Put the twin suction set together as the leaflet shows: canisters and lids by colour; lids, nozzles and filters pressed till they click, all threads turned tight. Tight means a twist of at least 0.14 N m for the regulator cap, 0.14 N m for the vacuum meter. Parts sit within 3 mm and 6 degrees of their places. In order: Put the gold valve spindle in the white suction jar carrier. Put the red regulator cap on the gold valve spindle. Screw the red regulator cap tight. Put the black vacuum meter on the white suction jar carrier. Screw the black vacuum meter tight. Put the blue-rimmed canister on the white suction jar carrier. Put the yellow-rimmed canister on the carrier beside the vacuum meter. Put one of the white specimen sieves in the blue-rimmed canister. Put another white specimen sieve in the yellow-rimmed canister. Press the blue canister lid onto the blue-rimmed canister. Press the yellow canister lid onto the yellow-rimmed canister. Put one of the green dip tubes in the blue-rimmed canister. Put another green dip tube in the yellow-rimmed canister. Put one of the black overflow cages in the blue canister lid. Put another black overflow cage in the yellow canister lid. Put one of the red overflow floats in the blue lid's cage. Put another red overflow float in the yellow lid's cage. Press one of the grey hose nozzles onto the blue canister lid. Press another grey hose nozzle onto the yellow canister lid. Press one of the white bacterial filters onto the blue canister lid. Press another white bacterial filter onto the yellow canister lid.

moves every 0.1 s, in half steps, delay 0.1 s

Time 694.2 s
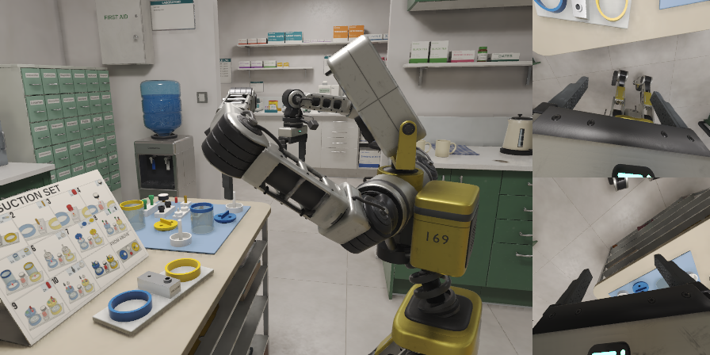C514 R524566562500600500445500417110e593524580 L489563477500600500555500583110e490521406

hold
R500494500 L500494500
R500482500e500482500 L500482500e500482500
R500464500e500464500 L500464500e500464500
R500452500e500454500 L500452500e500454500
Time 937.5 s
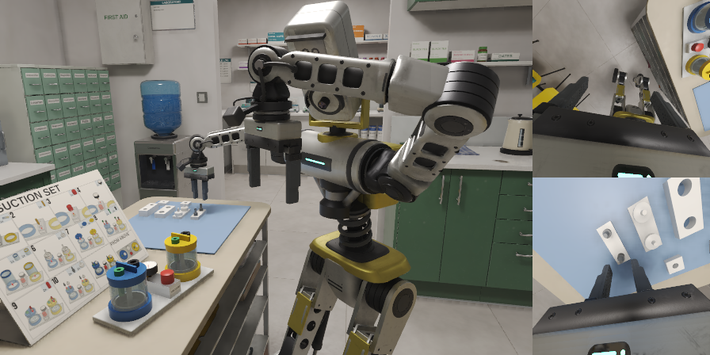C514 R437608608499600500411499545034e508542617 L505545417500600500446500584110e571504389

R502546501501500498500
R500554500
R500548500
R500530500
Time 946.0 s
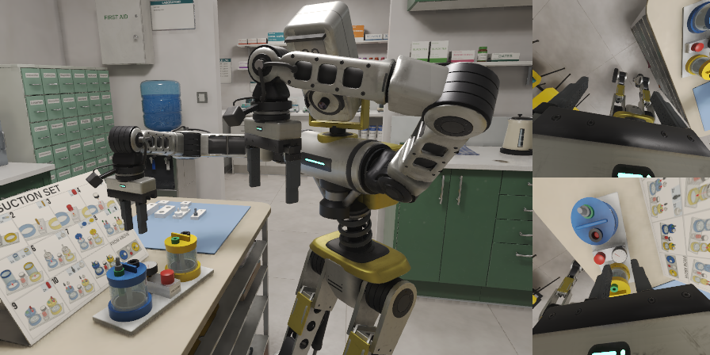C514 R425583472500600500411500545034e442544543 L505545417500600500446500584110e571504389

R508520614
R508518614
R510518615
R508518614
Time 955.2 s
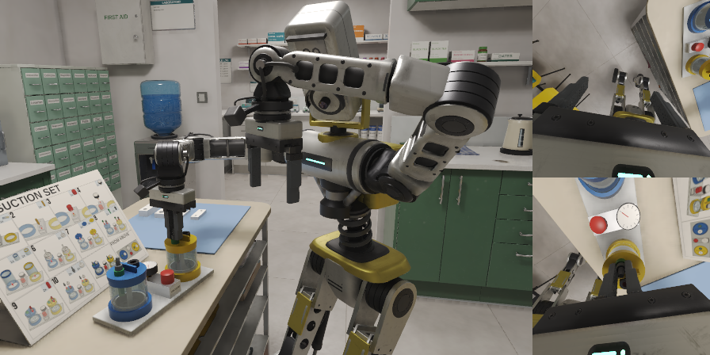C514 R443594481500600500411500546014e443549553 L506545417500600500446500584110e571504389

R499500502
R500500500501500498514
hold
hold
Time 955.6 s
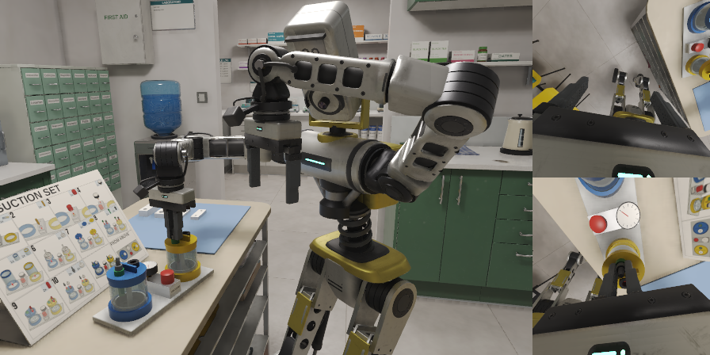C514 R443594481501600500411501546028e443548553 L505545417500600500446500584110e571504389

hold
R500494500
R500468500
R500440504
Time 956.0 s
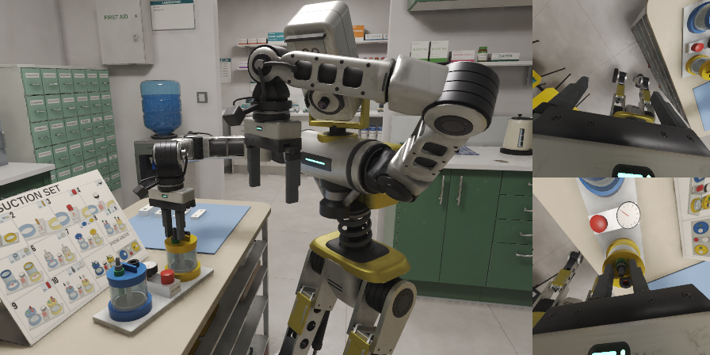C514 R443590481501600500411501546028e442547552 L505545417500600500446500584110e571504389

R501436522
R498452546502500501520
R498480574
R499504597500500500500
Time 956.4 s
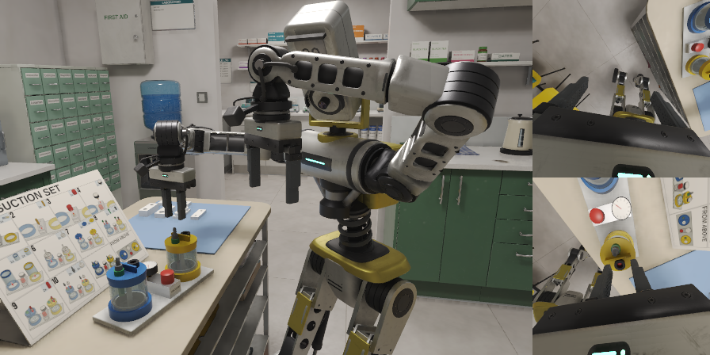C514 R443581490500600501411500546048e444543560 L505545417500600500446500584110e571504389

R498516607
R496518608
R495520606
R492520607
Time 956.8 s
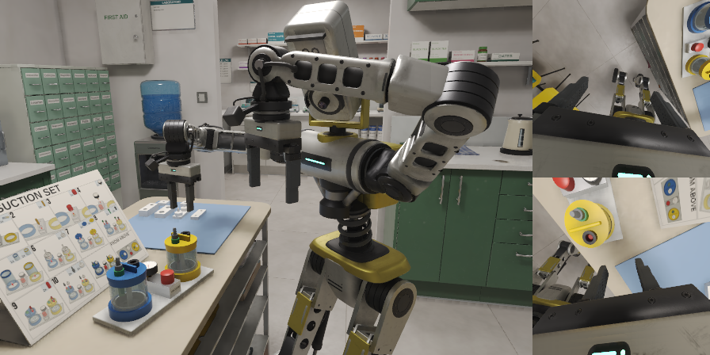C514 R442585513500600500411500546048e453546583 L505545417500600500446500584110e571504389

R490518606
R488518605
R486520606
R483520607
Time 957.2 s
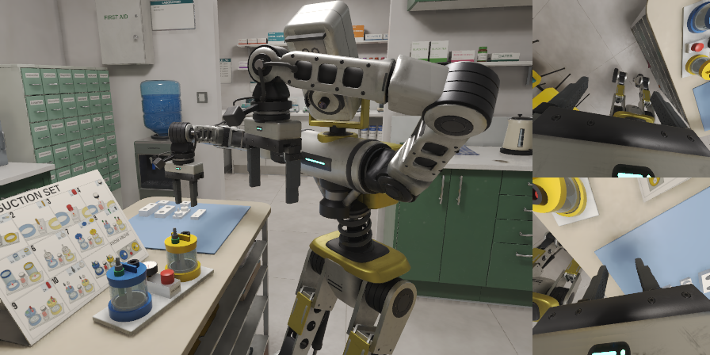C514 R440589536500600500411500546048e469546601 L505545417500600500446500584110e571504389

R483518607
R482518604
R480520603e566498538
R476518603e558500527
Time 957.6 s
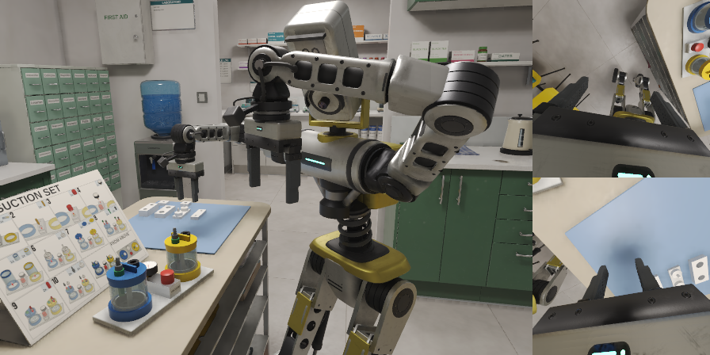C514 R435594561500600500411500546048e485544611 L505545417500600500446500584110e571504389

R473518604e552498522
R473520604e542494515
R472518602e532500513
R470518601
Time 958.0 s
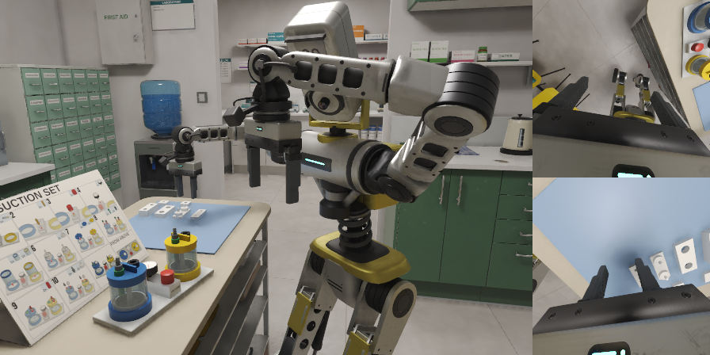C514 R430597583500600500411500546048e494544614 L505545417500600500446500584110e571504389

R468518602
R468520602
R467524599
R466530592501498503500
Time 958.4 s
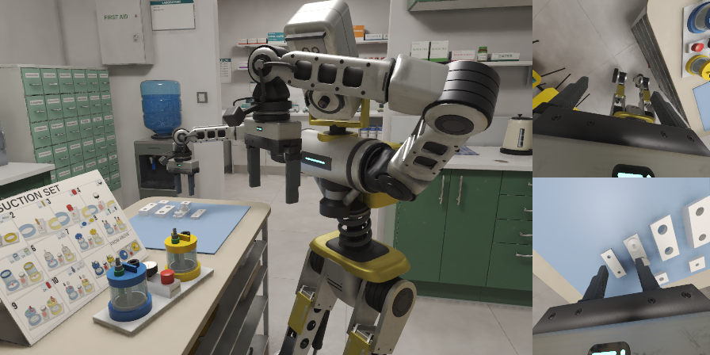C514 R423602605500600500411501546048e494543615 L505545417500600500446500584110e571503389

R476538566
R486544535
R492530512
R496510503500500500500
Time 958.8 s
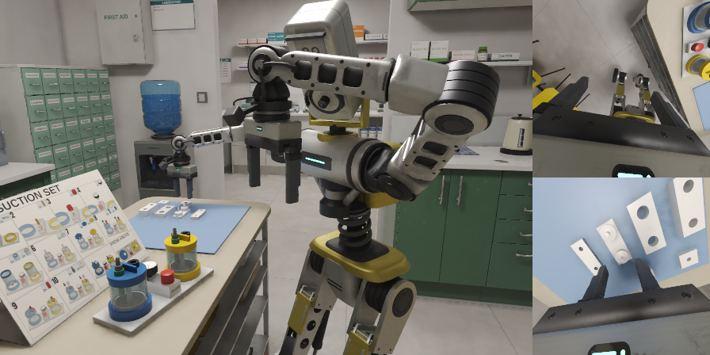C514 R420609612500600500411500545048e491543614 L505545417500600500446500584110e571503389

R500500500
hold
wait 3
R501500498
hold
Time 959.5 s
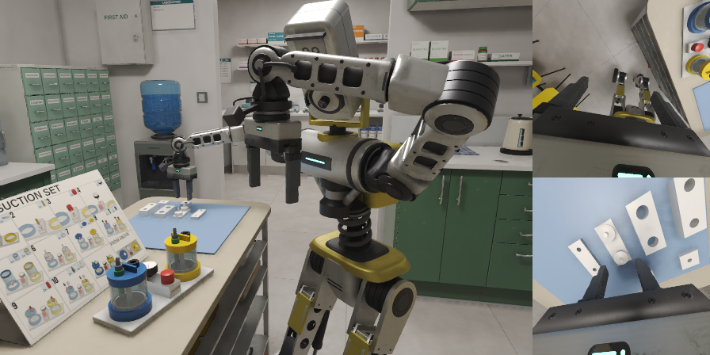C514 R420609612500600500411500545048e491543614 L505545417500600500446500584110e571503389

hold
hold
R500524500e496512500
R500546500e495508497
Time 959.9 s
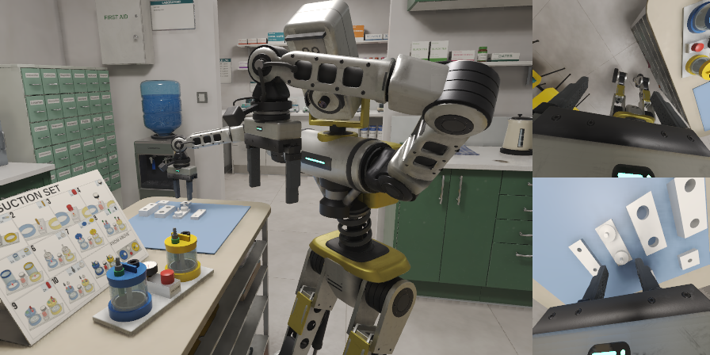C514 R420611612500600500411500545048e491544614 L505546417500600500446500584110e571504389

R498554499e488506497
R500546500
R500528500
hold
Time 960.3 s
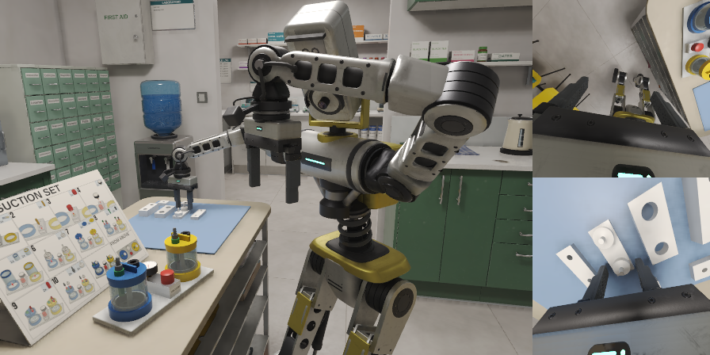C514 R420621612500600500411500545048e489545613 L505545417500600500446500584110e571504389

hold
R500500500500500500460
R500500500500500500460
R500500500500500500469
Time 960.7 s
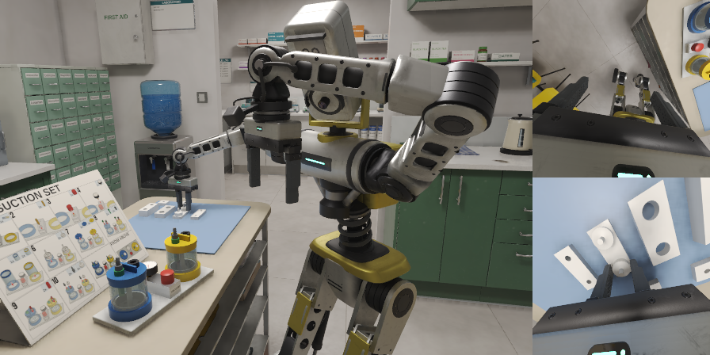C514 R420620612500600500411500545028e489545613 L505545417500600500446500584110e571504389

hold
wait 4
R500486500
R500470496
R507450477
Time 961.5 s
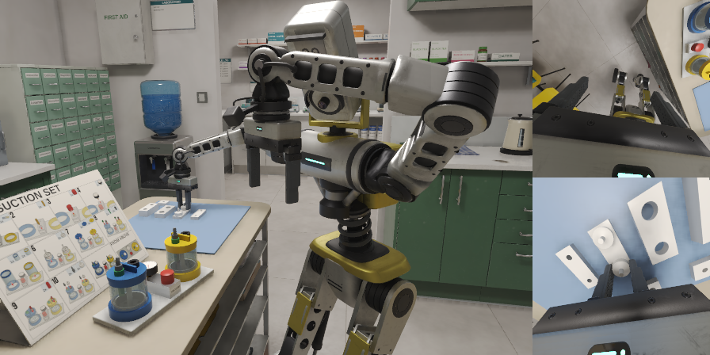C514 R420617612500600500411500545028e490545613 L505545417500600500446500584110e571504389

R513442453
R520452423
R524470401
R522478391e494506499
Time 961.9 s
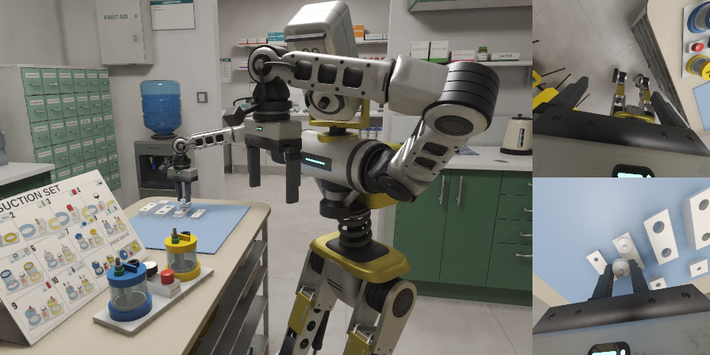C514 R425607594499600501411499545028e493543614 L505545417500600500446500584110e571504389

R519480389
R517480389
R515480388
R511480388
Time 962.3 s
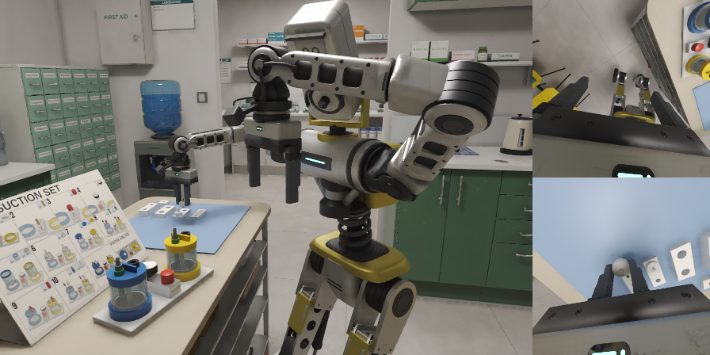C514 R428603570500600500411499545028e488544612 L505545417500600500446500584110e571504389

R511480388
R508480389
R506480388
R504480387
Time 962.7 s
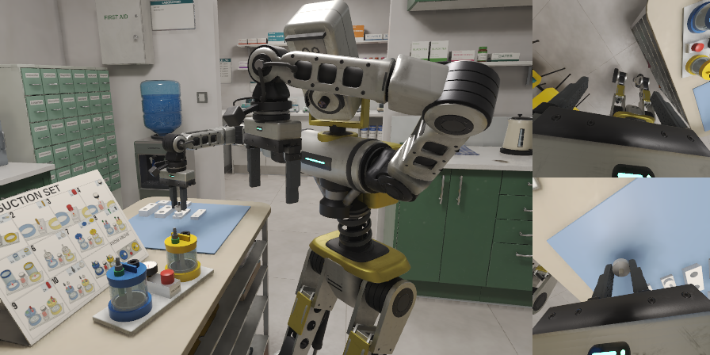C514 R429598546500600500411500545028e475545605 L505545417500600500446500584110e571504389

R502480388
R502480388
R501478390
R501478390
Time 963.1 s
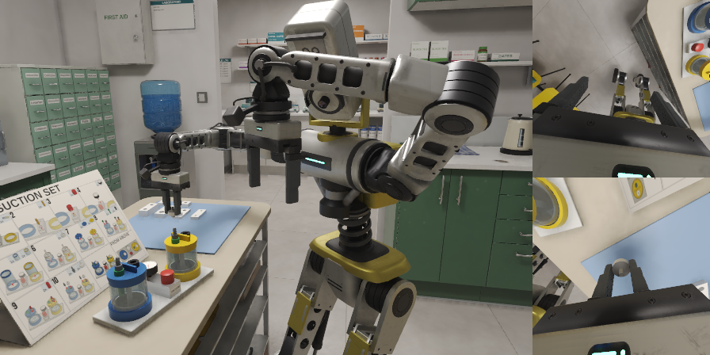C514 R430594522500600500411500545028e459547591 L505545417500600500446500584110e571504389

R500480387e438494411
R498480386e444490403
R497478388e456492402
R497480388e463488399
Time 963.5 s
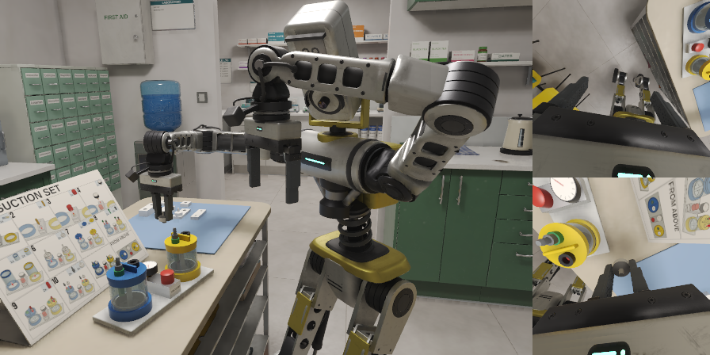C514 R429589498500600500411500545028e447546570 L505545417500600500446500584110e571504389

R496480390e471488393
R496480390e479486393
R495478389e488486393
R495480387
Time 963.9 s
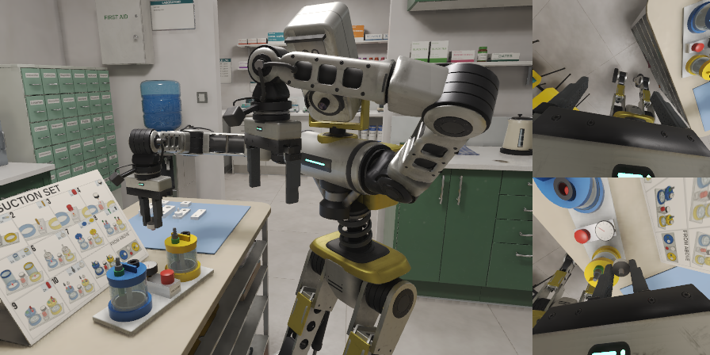C514 R429586478500600501411500545028e442543547 L505545417500600500446500584110e571504389

R494482387
R494488391
R494498400
R494516429
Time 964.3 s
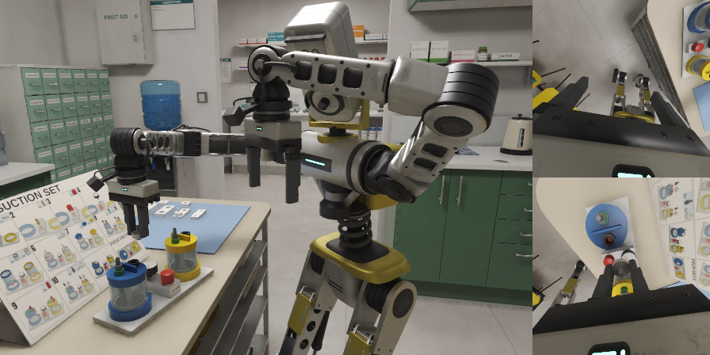C514 R428583452500600500411500545028e445540523 L505545417500600500446500584110e571504389

R495530463
R497526488
hold
hold
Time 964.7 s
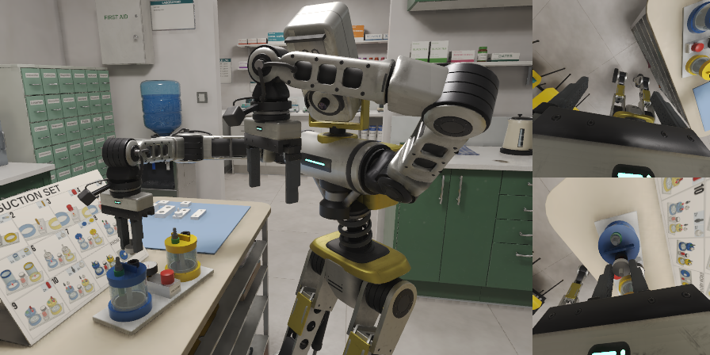C514 R427587449500600500411500545028e447542518 L505545417500600500446500584110e571504389

hold
R498512499
R498522499
R498524499501500498500
R498518499
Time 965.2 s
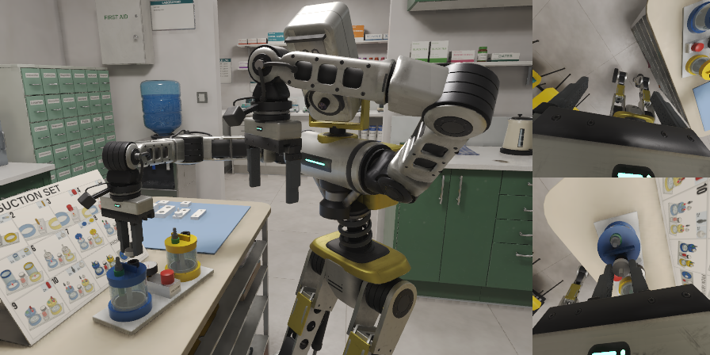C514 R427590449500600500411500545028e447544518 L505545417500600500446500584110e571504389

R500518500
R500518500
R500514500
R500514500
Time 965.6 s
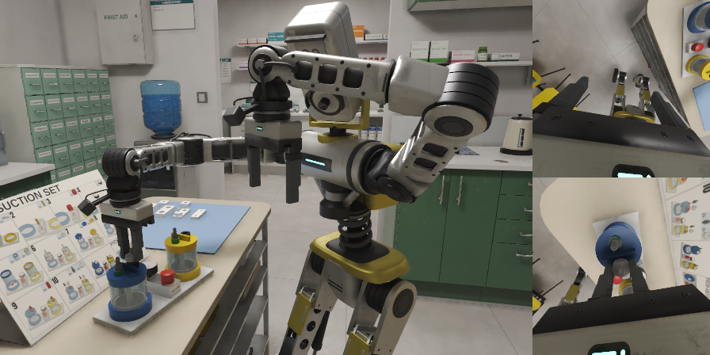C514 R427593449501600500411500545028e447545518 L506545417500600500446500584110e571504389

hold
hold
R500512500
R500518500
R500526500
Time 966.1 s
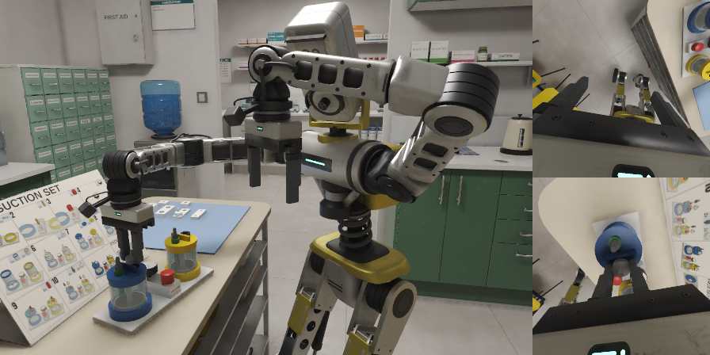C514 R427594449500600500411500545028e446545518 L506545417500600500446500584110e571504389

R500532500
R500532500
hold
R498532499501500498500
hold
R500528500
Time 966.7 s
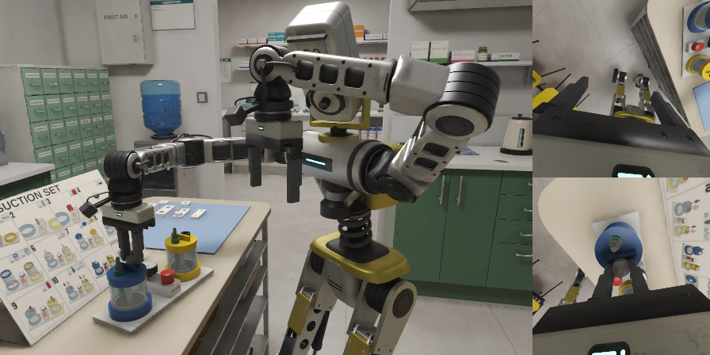C514 R427594449500600499411500545028e446546518 L506545417500600500446500584110e571504389

R498514499
R498502499
R498500499
R500500500500500500514
hold
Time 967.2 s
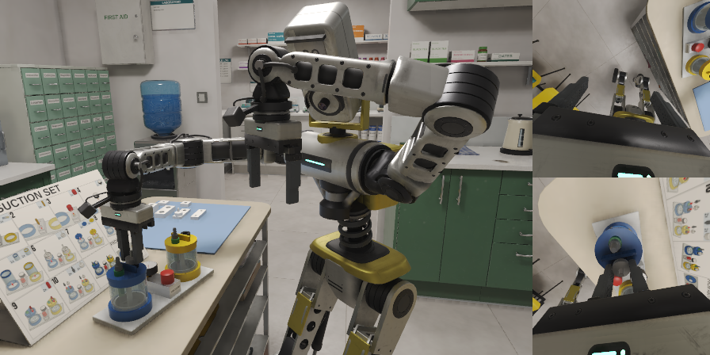C514 R427594449500600500411500545028e446545518 L505545417500600500446500584110e571504389

hold
hold
R500496500
R500470500
R498444504
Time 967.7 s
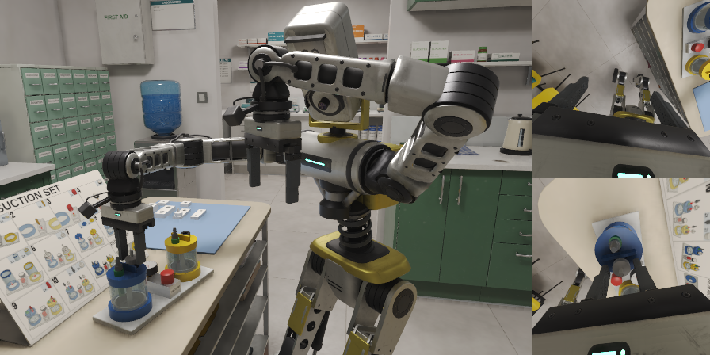C514 R427592449500600500411500545042e446544518 L505545417500600500446500584110e571504389

R498440523
R498456552500500500506
R495480582
R493500600
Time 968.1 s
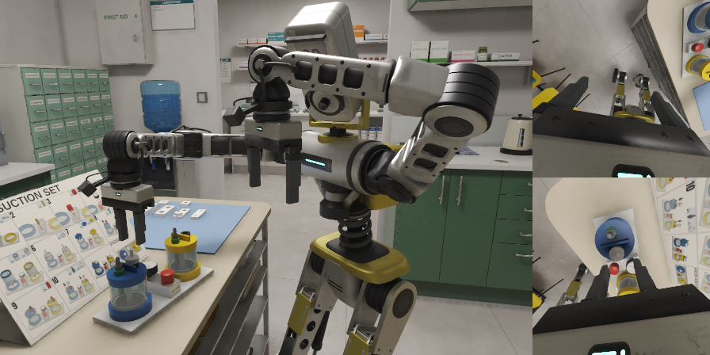C514 R427582456500600500411500545048e444540528 L505545417500600500446500584110e571504389

R493512609
R493516609
R493518609
R492518611
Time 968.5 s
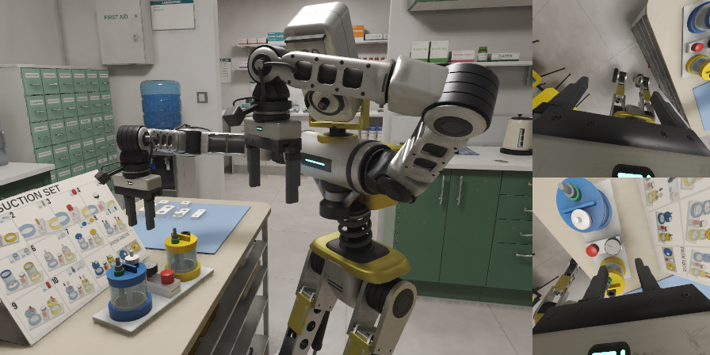C514 R425584479500600499411500545048e442543551 L505545417500600500446500584110e571504389

R492518611
R495518610
R494518608
R494518608
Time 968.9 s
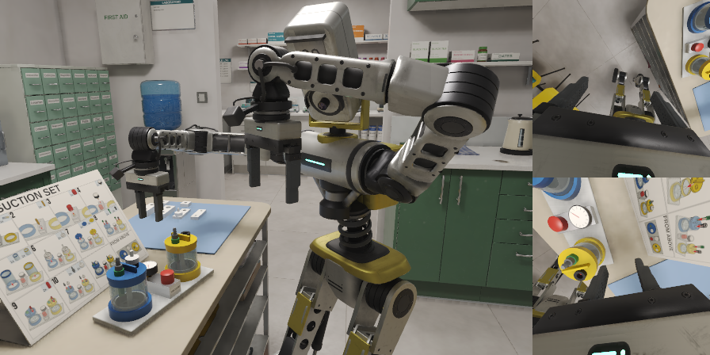C514 R423588506500600499411500545048e448546573 L505545417500600500446500584110e571504389

R493518609
R493516609
R493516609
R493518609
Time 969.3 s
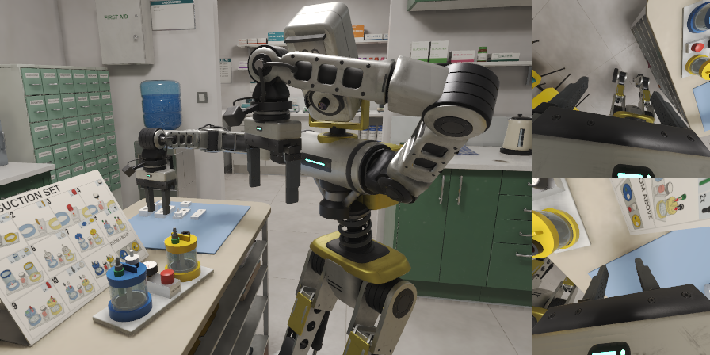C514 R422592526500600500411500545048e459547591 L505545417500600500446500584110e571504389

R491518608
R493516609
R493516609
R493516609
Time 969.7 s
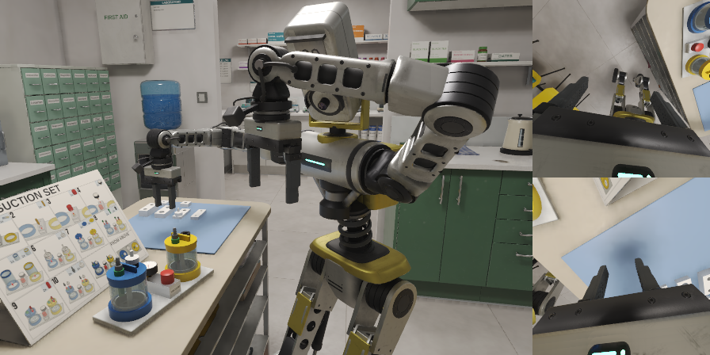C514 R420595550500600500411500545048e472546603 L505545417500600500446500584110e571504389

R491518608502502501500
R493518609
R493518609
R493518609500500500500
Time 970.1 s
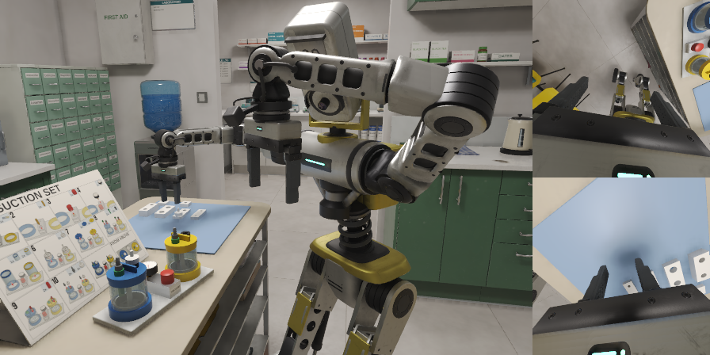C514 R419599573500600500411500546048e482545610 L505545417500600500446500584110e571504389

R492524607e532500517
R493530599e525502512
R495538573e513502506
R497542543
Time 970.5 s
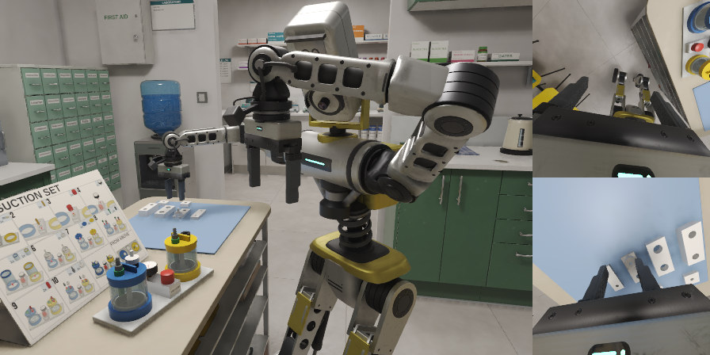C514 R417605595500600500411500546048e487545612 L505545417500600500446500584110e571504389

R499528517
hold
R500500500
hold
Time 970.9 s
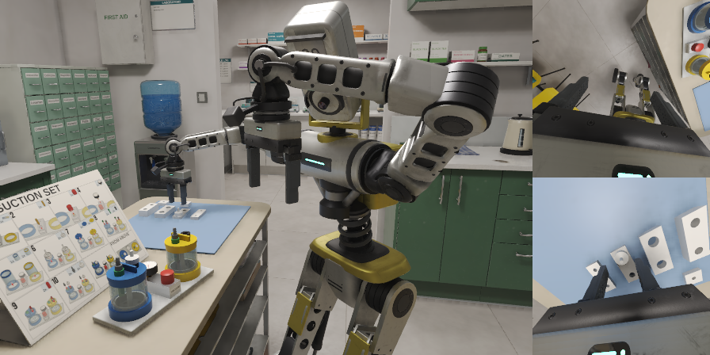C514 R417609598500600500411500546048e487545612 L505545417500600500446500584110e571504389

R500504500
R500522500
R500542500
R499552502
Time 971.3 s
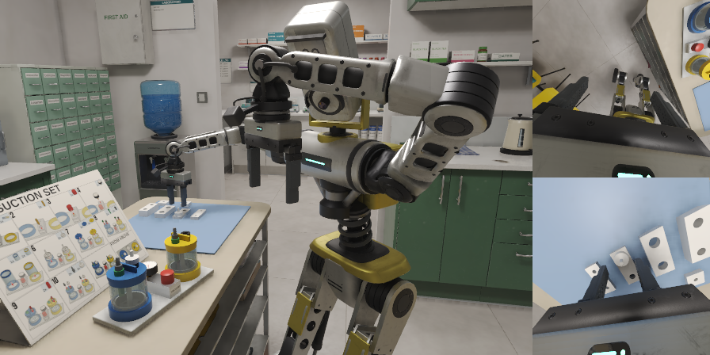C514 R417614598500600500411500546048e487545612 L505545417500600500446500584110e571504389

R500548500
R500528500
R500508500
hold
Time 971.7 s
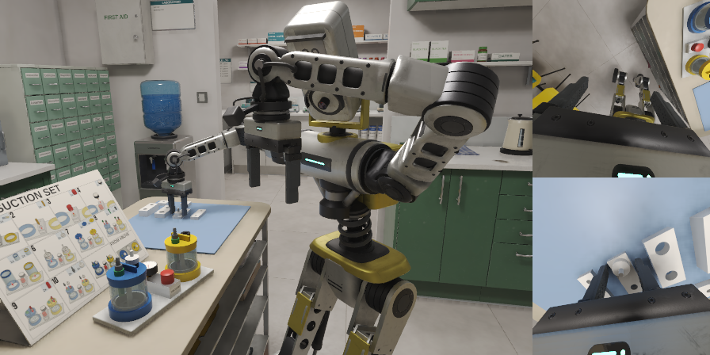C514 R417620599500600500411500546048e485545611 L505545417500600500446500584110e571504389

R500500500500500500460
R500500500500500500460
R500500500500500500463
hold
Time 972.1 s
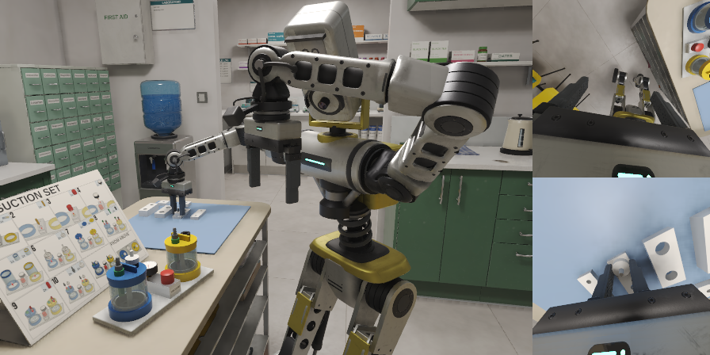C514 R417620598500600500411500546028e485545611 L505545417500600500446500584110e571504389

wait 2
R500486500
R502468496
R507450475
R516442448
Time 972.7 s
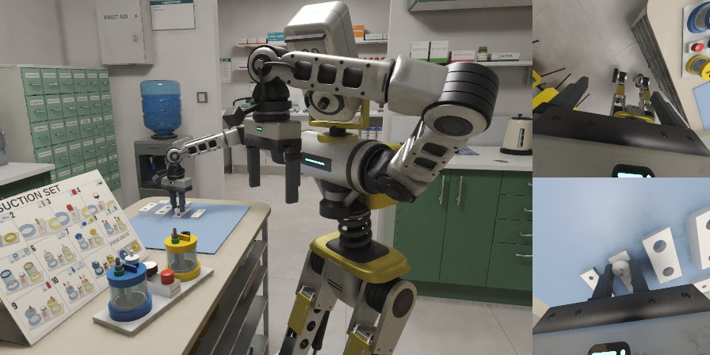C514 R418614597500600500411500546028e487544612 L505545417500600500446500584110e571504389

R521448422
R526458406
R529466396e486506496
R530470395e481510493
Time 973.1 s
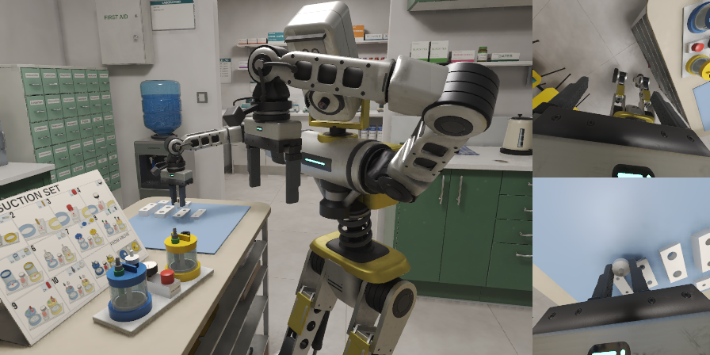C514 R423605578500600500411500546028e487544612 L505545417500600500446500584110e571504389

R530472395
R530472395
R530472395
R530472395
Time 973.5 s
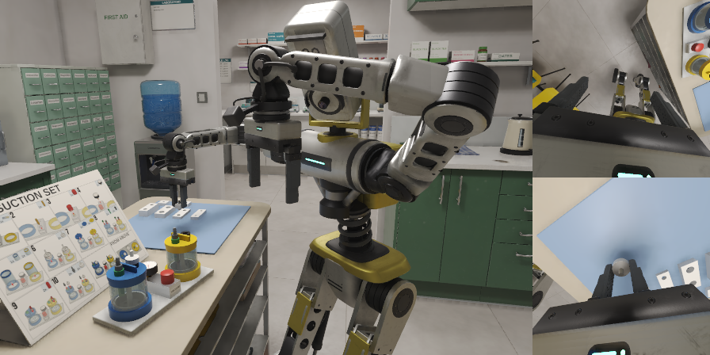C514 R430598552500600500411500546028e479545608 L505545417500600500446500584110e571504389

R530472395
R530472395
R529472396
R529472396
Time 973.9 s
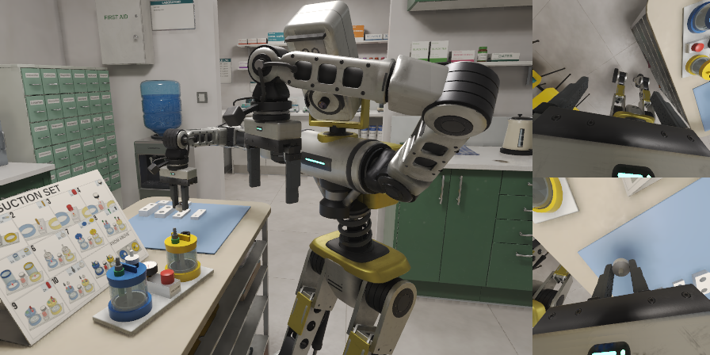C514 R436592530500600500411500546028e465546598 L505545417500600500446500584110e571504389

R530472395e435492427 Le500500500
R530470395
R529470396
R529474396
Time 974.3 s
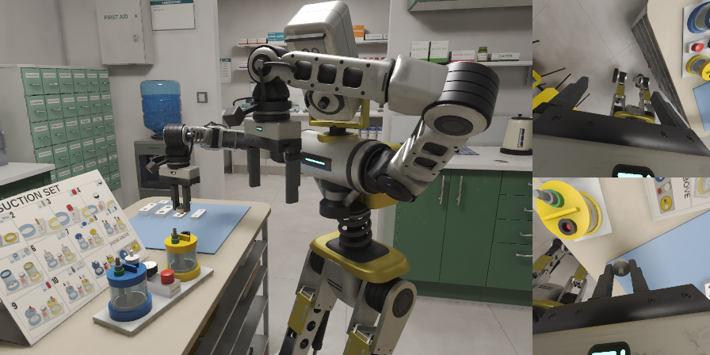C514 R442586510500600500411500546028e452545580 L505545417500600500446500584110e571504389

R529482396
R527492404
R520512434
R510526465
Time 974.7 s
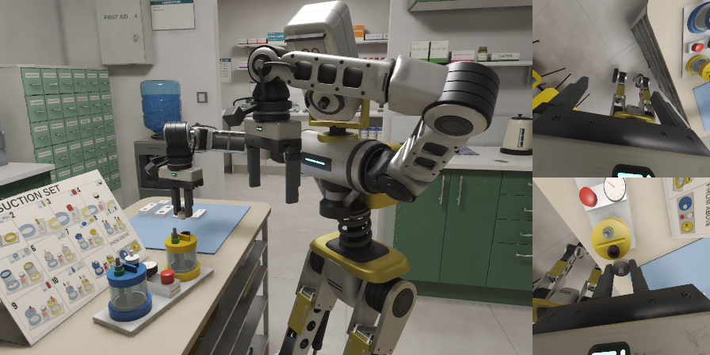C514 R448586491500600500411500546028e444544562 L505546416500600500446500584110e571504389

R503522488
R501510498
R500502500
hold
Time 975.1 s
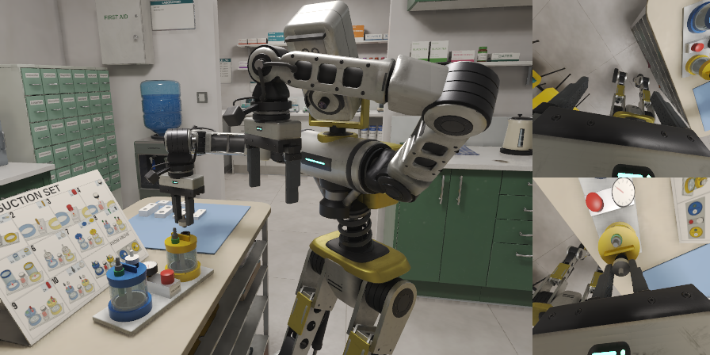C514 R448588490500600500411500546028e444545561 L505545417500600500446500584110e571504389

R500502500
R499510502
R501518503
R501518503
R500516500
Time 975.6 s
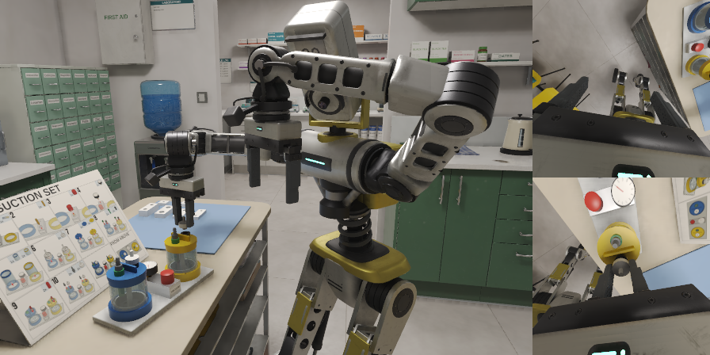C514 R448590490500600500411500546028e444546561 L505545417500600500446500584110e571504389

R500518500
R500518500
R500512500
hold
